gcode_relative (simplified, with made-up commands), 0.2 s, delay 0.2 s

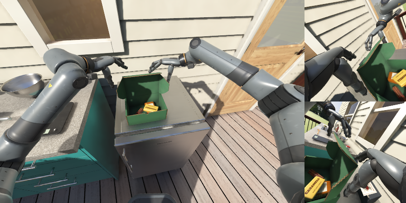R 673 -53 211, -2 45 -89, 39 83 41, 96, tips 16 -13 122, 29 104 124, 6 107 125, -18 107 121. L 593 154 264, 35 -28 -90, -79 42 -44, 96, tips 17 13 122, 29 -102 125, 6 -107 125, -18 -107 121. Base. Head -1 45. Camera 131 -1 541, 71 -1 -70, -2 -100 0

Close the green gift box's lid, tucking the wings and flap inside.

T2 G91 G1 X15.0 Y-9.0 Z-24.5 A-1.5 B1.9 C-6.8 S96.0
